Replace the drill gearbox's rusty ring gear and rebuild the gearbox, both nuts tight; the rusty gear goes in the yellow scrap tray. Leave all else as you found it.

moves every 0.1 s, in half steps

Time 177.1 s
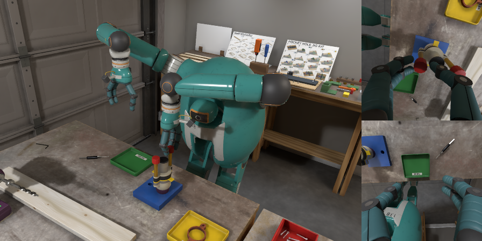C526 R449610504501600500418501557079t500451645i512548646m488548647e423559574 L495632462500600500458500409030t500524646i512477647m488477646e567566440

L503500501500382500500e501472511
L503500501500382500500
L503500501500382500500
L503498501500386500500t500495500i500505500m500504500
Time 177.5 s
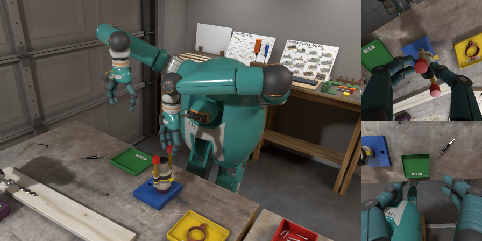C526 R449610504501600500418501557079t500451645i512548646m488548647e423559574 L496632462500600500554500416030t500524646i512477647m488477646e567561442

L501500502500400500500i500506500
L500500500500422500500t500495500i500506500m500504500
L500500500502456499500t500495500i500506500m500504500
Lt500498500m500504501
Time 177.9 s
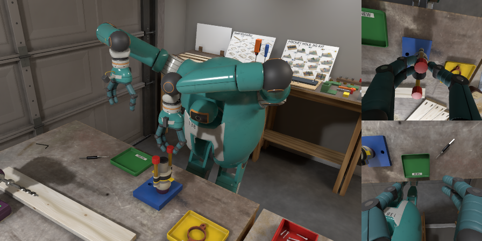C526 R449610504501600500418501557079t500451645i512548646m488548647e423559574 L496631462500600501586500449019t500519646i512483647m488482646e567558444

L500500500500498500500t500500499i500501499m500504500
Lt500495498i500505498m500502499
Lt500487495i500510496m500506497
L500500500500506500500t500484495i500512496m500508497
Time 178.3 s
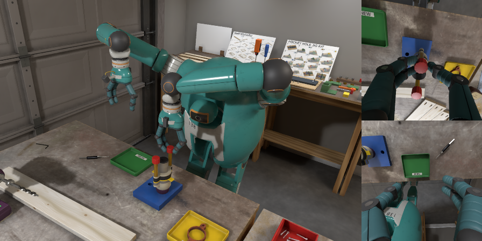C526 R449610504501600500418501557079t500451645i512548646m488548647e423559574 L496632462500600500586500449016t500517645i512484647m488484646e567558444

L500500500500532500500
L500500500500562500500
L497500499500590500500t500487495i500512496m500508497
L497500499500608500500e500518491
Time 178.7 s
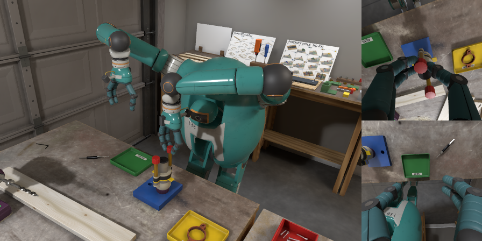C526 R449610504501600500418501557079t500451645i512548646m488548647e423559574 L496632462500600500548500412015t500517645i512484647m488484646e567560442

L497500499500616500500
L498500501500618500500t500485494i500514495m500509497
L497500502501618502500t500486494i500513495
L497500502501618502500
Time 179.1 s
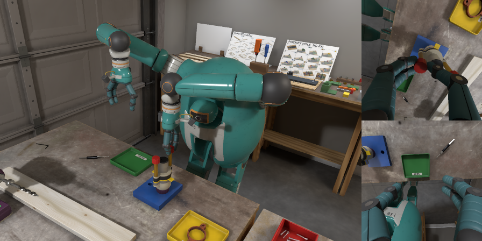C526 R449610504500600500418501557079t500451645i512548646m488548647e423559574 L495632462500600501463500407015t500517645i512484647m488484646e567566440

L497500502500618500500t500484493i500514494m500510496e497518495
L497500502500618500500t500483492i500516494m500512495
L497500502500618500500t500482491i500517493
L499500503500618500500
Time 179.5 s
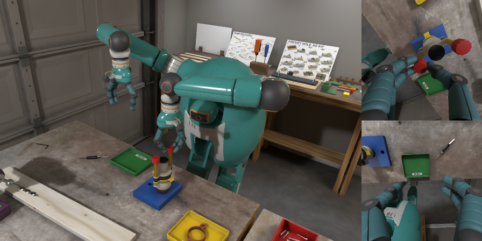C526 R449610504500600500418501557079t500451645i512548646m488548647e423559574 L495632462500600500405500470015t500516645i512484647m488484646e566570438

L499500503500618500500t500482492
L499500503501618502500e500514496
L499500503501618502500
L499500503500620500500
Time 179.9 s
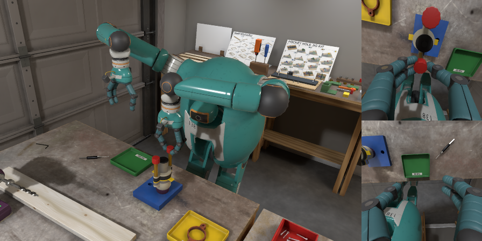C526 R449610504500600500418500557079t500451645i512548646m488548647e423559574 L495632462500600500417500556015t500516645i512484647m488484646e566574437

L501500502500620500500t500485493i500515494m500510496
L501500502500618500500t500484493i500516494m500512496
L500500500500616500500t500485493i500515494m500510496
L500500500500616500500t500487495i500513495m500509497e501510497
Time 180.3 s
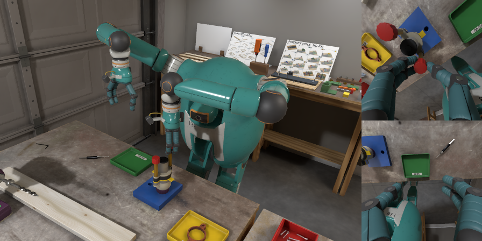C526 R449610504500600500418500557079t500451645i512548646m488548647e423559574 L496632463500600500491500600015t500516645i512484647m488484646e565578436

L500500500503618501500t500485494i500514495m500510497
L500500500502620499500t500483493i500516494m500512496
L500500500500618500500t500482492m500512495
L499500498500618500500
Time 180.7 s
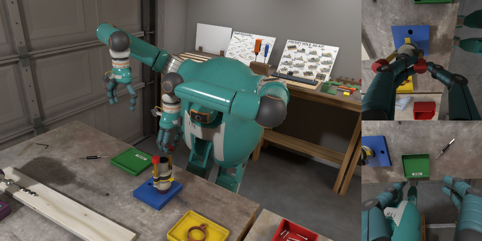C526 R449610504500600500418500557079t500451645i512548646m488548647e423559574 L496632462500600500572500569015t500516645i512484647m488484646e565581436

L499500498500618500500
L499500498500614500500e499506498
L497500499500600500500
L497500499500580500500t500486494i500512496m500509497
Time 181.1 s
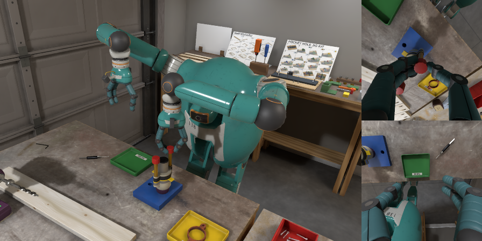C526 R449610504501600500418500557079t500451645i512548646m488548647e423559574 L496632462500600500600500504015t500516645i512485647m488485646e565583435

L497500499500544500500t500495498i500504499m500503499
L498500501500508500500t500501500i500499500m500499500
L498500501502470499500t500502500i500498500m500498500
L498500501502438499500t500502500i500496500m500496500
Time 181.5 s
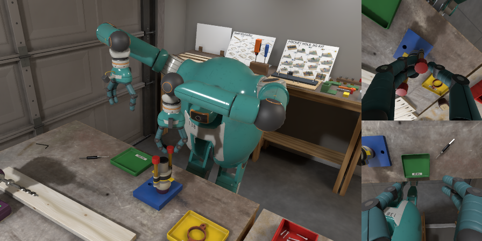C526 R449610504500600500418501557079t500451645i512548646m488548647e423559574 L496632462500600501600500501019t500520646i512483647m488483646e565584435

L499500503500410500500t500503500i500495500m500495500
L499500503498392501500t500504500i500495500
L501500502500384500500i500496500m500497501e504482503
L500500500500380500500
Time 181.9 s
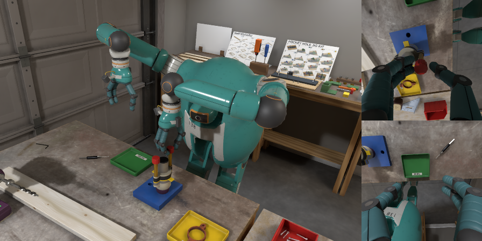C526 R449610504500600500418501557079t500451645i512548646m488548647e423559574 L496632463500600500568500574028t500524646i512478647m488478646e565582436

L500500500500380500500m500498501
L498500501500384500500m500499500
L497498499500382500500
L497500499500382500500
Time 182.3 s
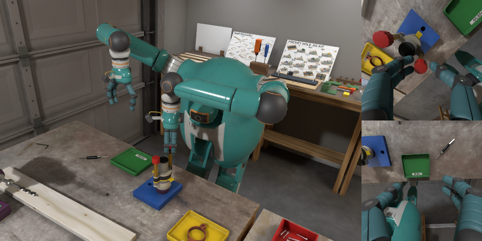C526 R449610504501600500418501557079t500451645i512548646m488548647e423559574 L495632462500600500485500599030t500524646i512477647m488477647e566579436

L498502501500382500500e500480504
L500500500500384500500
L499498498500382500500
L499500498500384500500
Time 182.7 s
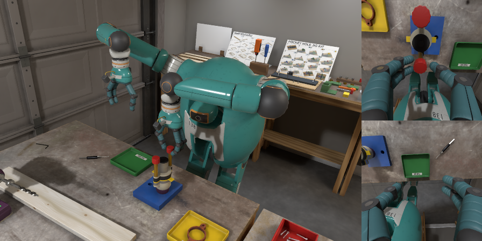C526 R449610504501600500418501557079t500451645i512548646m488548647e423559574 L495632462500600500414500551030t500524646i512477647m488477647e566575437

L499500498500384500500
L499500498500382500500e501478506
L501500497500382500500
L501500497500382500500
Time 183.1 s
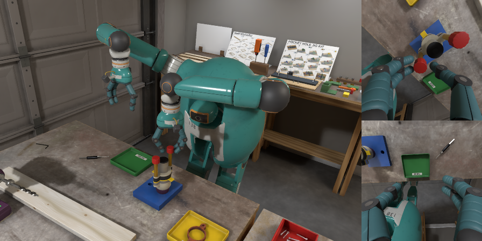C526 R449610504501600500418501557079t500451645i512548646m488548647e423559574 L495632462500600500406500466030t500524646i512477647m488477647e566571438

L501500497500382500500
L502500499500382500500
L502500499500384500500e500476509
L502500499502384499500
